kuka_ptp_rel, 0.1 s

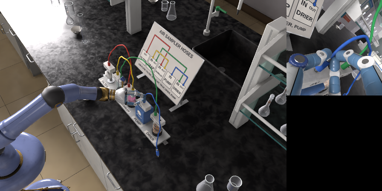R joints -13 60 23 83 44 -71 34, 775 177 1016, 95 -30 -5, -28 -93 25, 6, tips 0 -13 147, 7 8 147, -7 5 148. Torso joints 542. Base. Camera 547 -766 2152, 15 64 -76, 97 -24 0

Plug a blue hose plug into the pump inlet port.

GRIP(0.0)
SET_middle({middle_x 0.1, middle_y -0.6, middle_z -0.9})
